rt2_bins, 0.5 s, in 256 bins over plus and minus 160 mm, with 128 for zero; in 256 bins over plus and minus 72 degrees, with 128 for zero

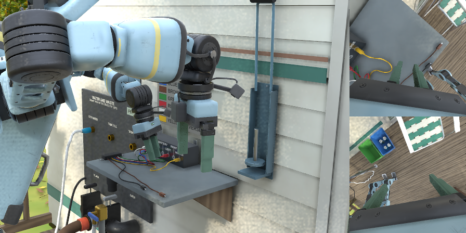R 350 -480 286, 0 0 -100, 0 -100 0, 110. L 471 131 92, 20 -21 -96, -73 -69 -1, 29. Base. Camera -3 -1292 568, 35 91 -22, 93 -36 1

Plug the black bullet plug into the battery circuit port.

0 128 128 128 128 128 128 0 87 88 118 128 128 79 188 128 128 128
